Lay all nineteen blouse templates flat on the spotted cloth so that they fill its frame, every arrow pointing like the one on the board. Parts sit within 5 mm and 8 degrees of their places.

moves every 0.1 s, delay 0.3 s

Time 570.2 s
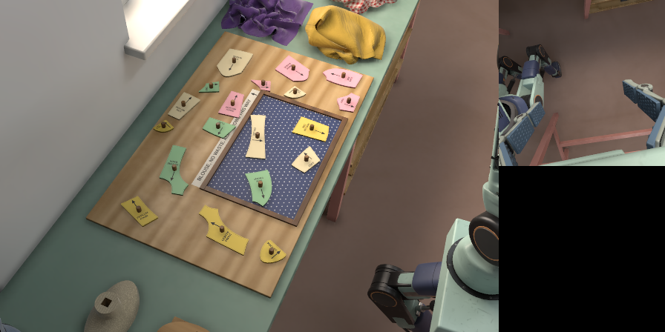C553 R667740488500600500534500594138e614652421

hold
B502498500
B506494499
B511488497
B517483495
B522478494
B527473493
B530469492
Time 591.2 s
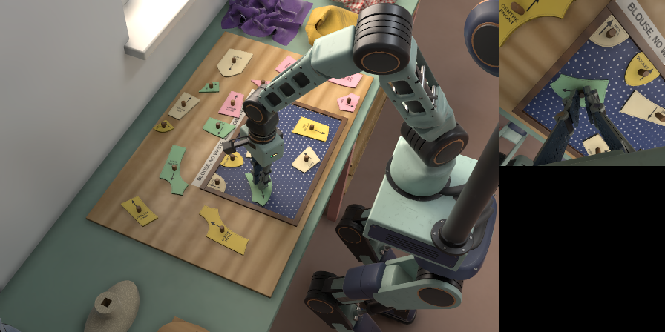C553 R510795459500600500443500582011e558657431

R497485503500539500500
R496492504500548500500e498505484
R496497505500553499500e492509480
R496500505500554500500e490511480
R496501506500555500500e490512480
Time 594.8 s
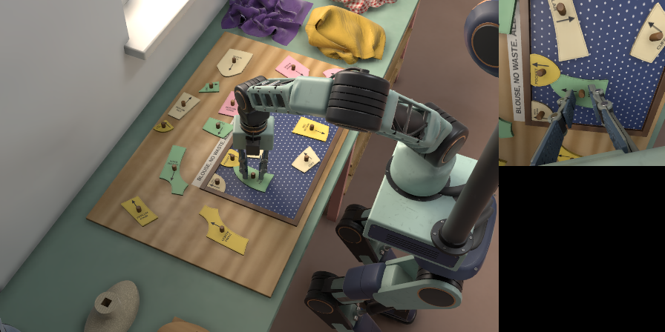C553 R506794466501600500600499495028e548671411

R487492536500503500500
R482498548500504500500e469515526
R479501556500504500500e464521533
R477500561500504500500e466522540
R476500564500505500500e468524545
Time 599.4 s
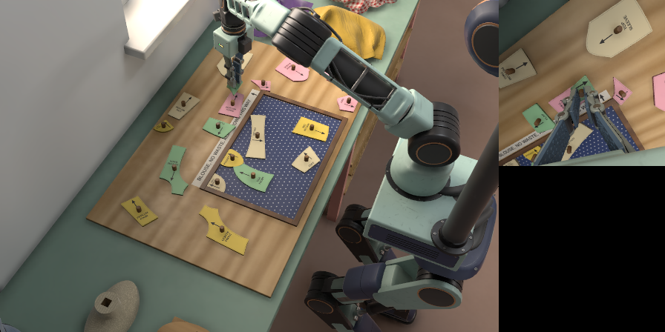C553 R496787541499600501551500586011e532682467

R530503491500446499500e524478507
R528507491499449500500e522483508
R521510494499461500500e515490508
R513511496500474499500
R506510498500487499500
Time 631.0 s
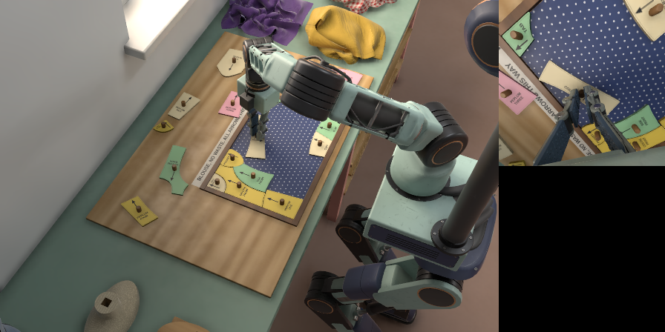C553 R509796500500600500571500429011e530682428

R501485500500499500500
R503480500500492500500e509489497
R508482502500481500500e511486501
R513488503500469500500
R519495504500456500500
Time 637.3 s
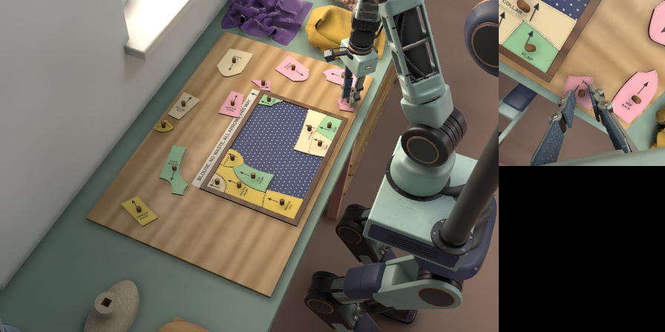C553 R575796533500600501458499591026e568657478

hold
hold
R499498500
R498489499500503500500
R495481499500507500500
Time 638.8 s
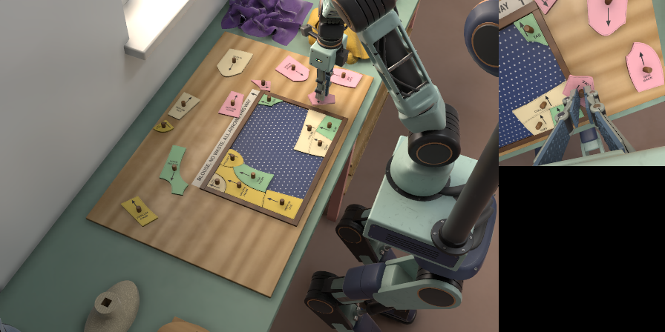C553 R550787529501600500572499570011e549662460

R462501493500556500500e471526478
R463500494500555500500e474527480
R462500494500555501500e476528480
R464501493500554501500e479527483
R468504494500548501500e483525486
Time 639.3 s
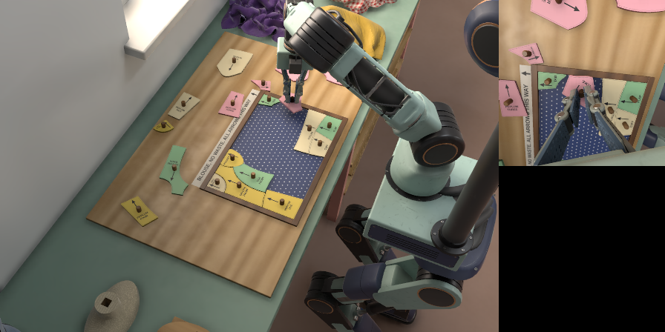C553 R529787525501600500596498473011e532676448

R474507496500540501500e487521490
R482510497500529500500
R489511498500517500500
R495510499500508501500
R498506500
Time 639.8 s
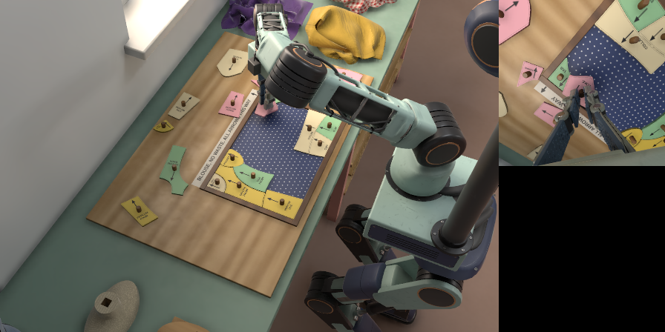C553 R513790522501600499546499411011e523690441

R500504500
hold
hold
hold
R501504500
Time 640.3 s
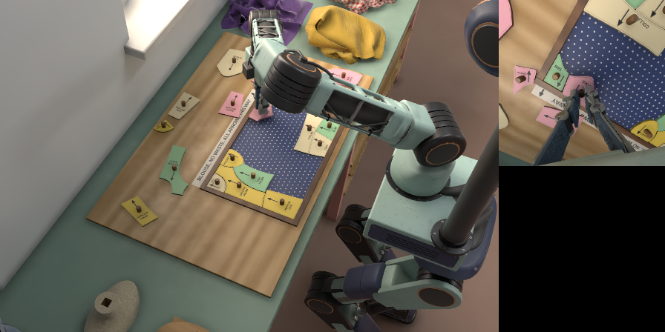C553 R512794522500600499540499408011e522692442

R501508501
R500507502
hold
R500501501
R500500501
hold
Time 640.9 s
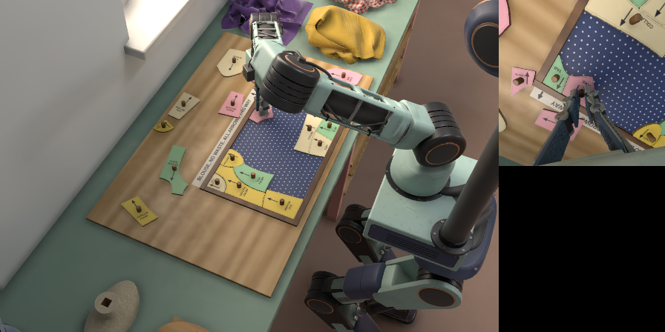C553 R512796522500600499540499408011e521693442

hold
R500500500500499500517
hold
hold
hold
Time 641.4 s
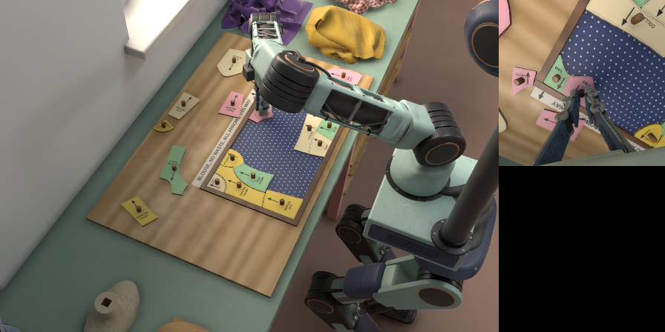C553 R512796523500600499541499409011e521693443

R500498500
R500490500500501500500
R500482500
R500481502e503494497
R500485506e501498501
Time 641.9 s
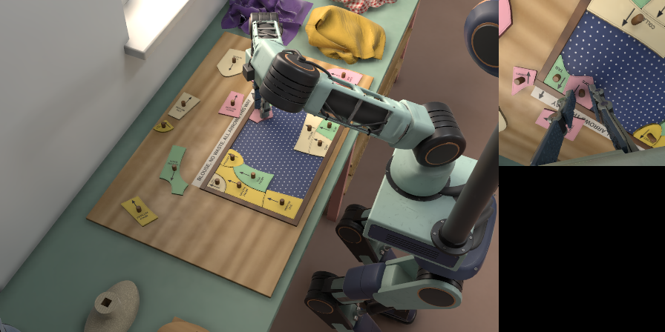C553 R512794523500600499540499409028e522692442

R501492517
R502497531
R503500545500499500500
R503501552e497514546
R503504545501499500500e498515540
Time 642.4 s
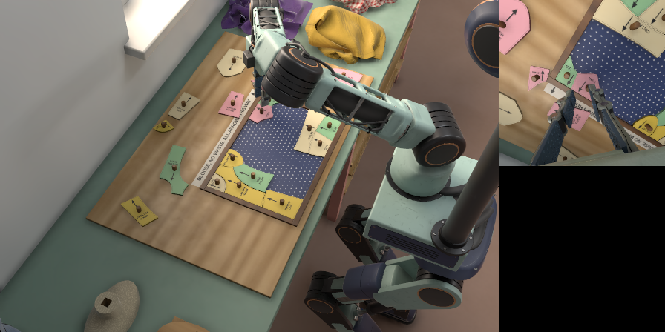C553 R512787530500600499540499408028e522691448

R502506532e500511528
R501508517e499509515
R500510506
R500507500
R500502500
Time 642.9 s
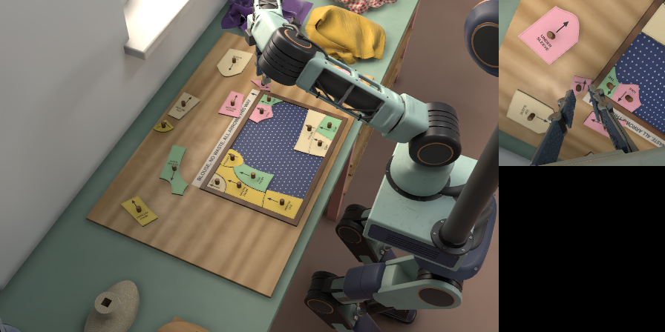C553 R514790551501600499542499409028e522698467

hold
hold
R499506500
R499511500
R500510500
R501506499
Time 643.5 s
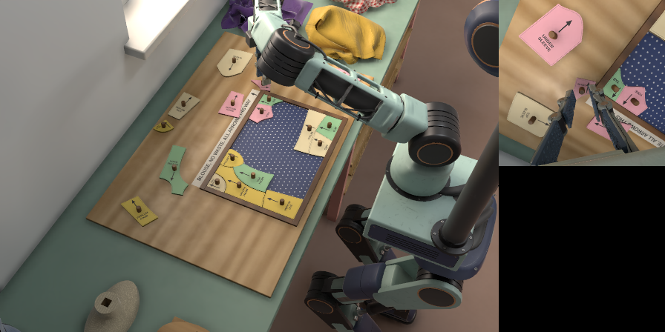C553 R514792551500600500542500409028e521699467

R501503500
R500501500
hold
hold
R500500500500500500472
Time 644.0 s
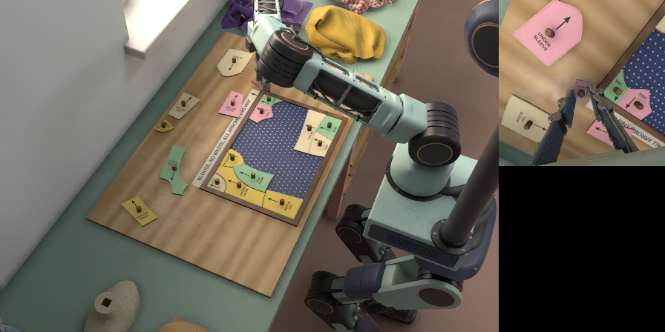C553 R513796551500600500542500409028e521700467

hold
hold
hold
hold
hold
R500495500
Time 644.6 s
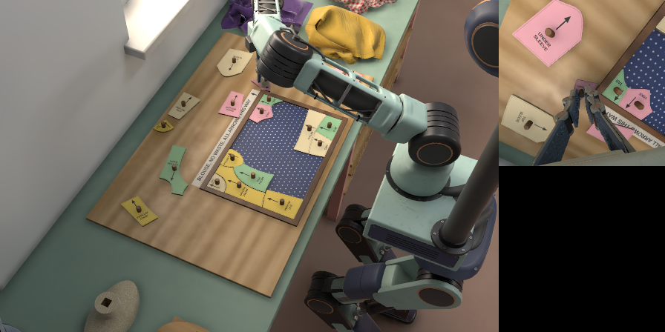C553 R513796551500600500542500409011e521700467

R500485500500499500500
R499479496500493500500
R498481491500483500500
R497488484500471500500e504486486
R495495477500458500500e505484483
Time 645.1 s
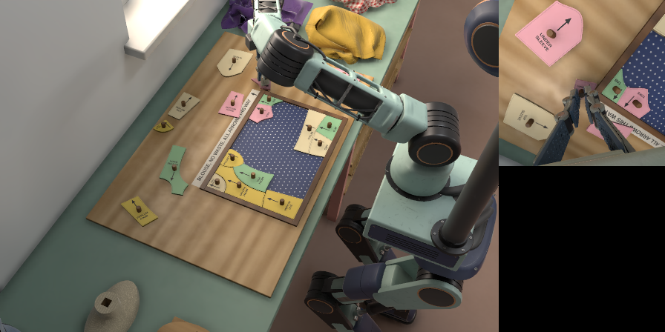C553 R513792551500600500543500410011e522697466

R494499473500449499500e508480482
R494500471500446499500e510478483
R494500471499446500500e512478484
R494500471499445500500e514478486
R494500471500446500500e515478488
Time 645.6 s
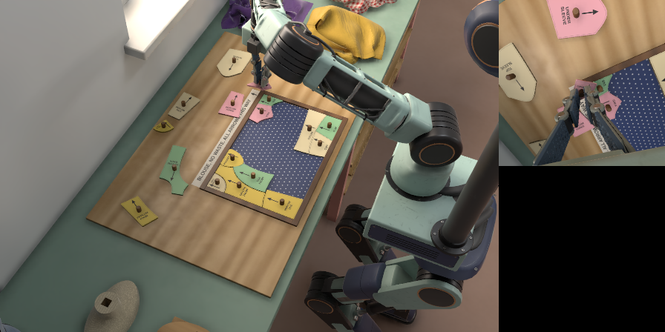C553 R511787539500600501592500461011e526686457

R494500471500446500500e516478489
R495500471500445499500e517479492
R495500472500445499500e518480494
R495501473499447500500e517483496
R495505474499450500500e514486498
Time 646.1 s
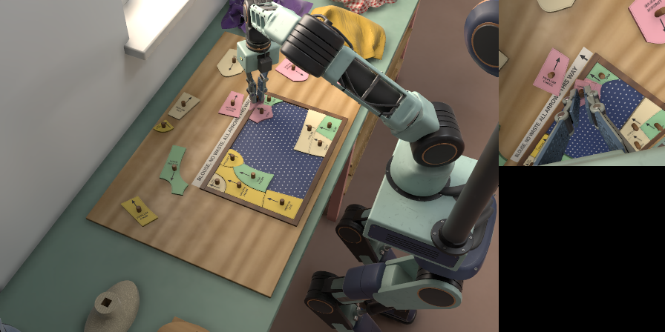C553 R508787523499600500580500560011e534674450

R496509479500460500500e509491500
R498511486500473500500
R499511493499485500500
R500508497499494500500
R500505500500499500500
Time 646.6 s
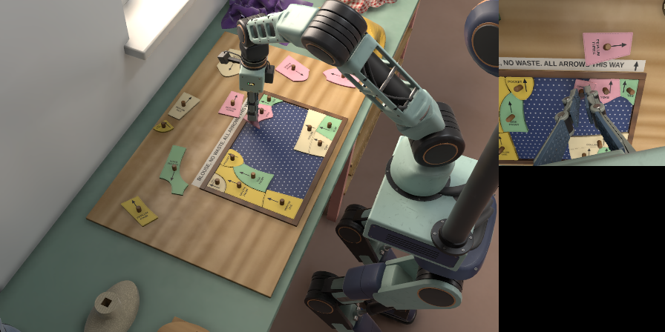C553 R505790510500600500504500600011e541668449

R500503500
hold
hold
R500500500
hold
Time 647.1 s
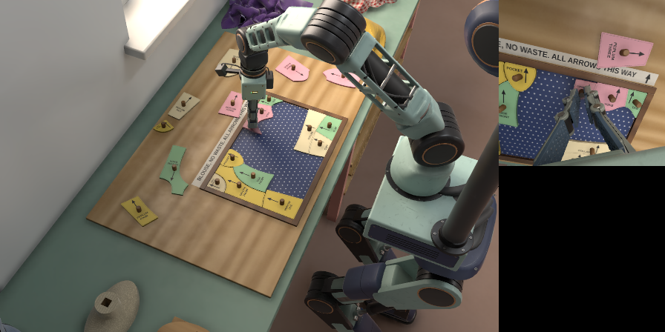C553 R505793509500600500495500600011e540668450

hold
R500504500
R500507500
R500505501
R500502502
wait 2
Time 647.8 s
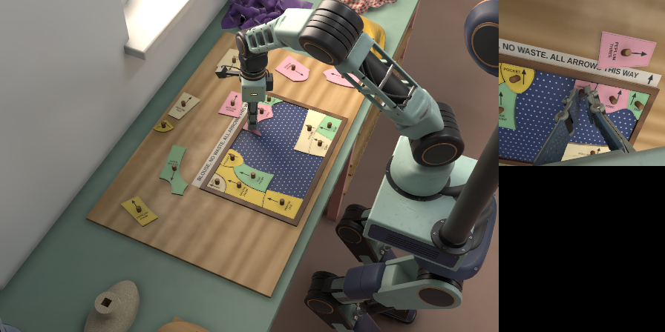C553 R505795509500600500495500600011e539669451

hold
R500500500500500500517
hold
hold
hold
R497495500
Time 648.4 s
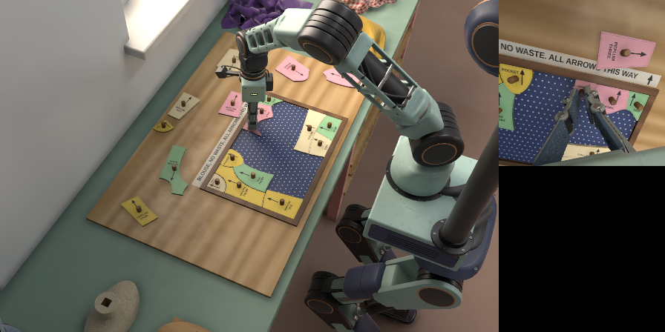C553 R505796509500600500495500600019e539670451

R492485500500500501500
R479480500500501502500
R459482500500503504500e493506496
R444490500500504505500e484516498
R436496500500504506500e480521501
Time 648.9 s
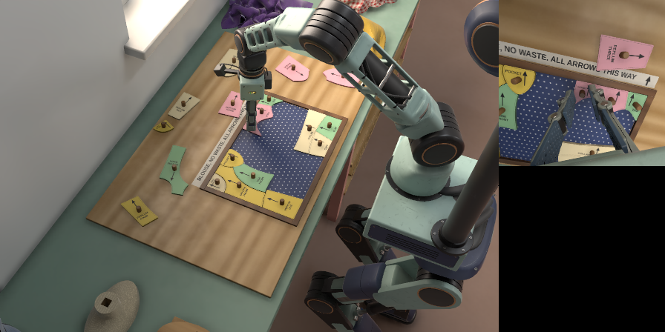C553 R502791509499600500496500600028e540668450

R432499500500505507500e478525504
R430500500500505508500e478528506
R433502500501504508500
R438505500501504507500
R453507500500503506500
